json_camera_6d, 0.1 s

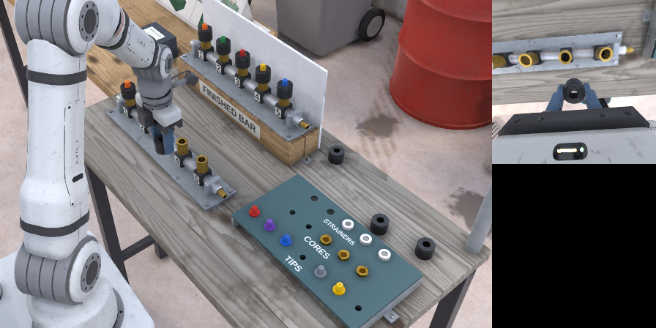R -188 -47 1373, 1 72 69, 64 53 -56, 37. Base. Camera 1048, -1 -72 -70
{"arm": {"position": [-0.188, -0.047, 1.373], "rotation": [0.768, -0.450, 0.457, 0.641, 0.530, -0.556], "gripper": 0.037}, "base": [0.000, 0.000, 0.000]}

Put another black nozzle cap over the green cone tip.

{"arm": {"position": [-0.206, -0.093, 1.400], "rotation": [0.611, -0.548, 0.570, 0.791, 0.424, -0.440], "gripper": 0.027}, "base": [0.000, 0.000, 0.000]}
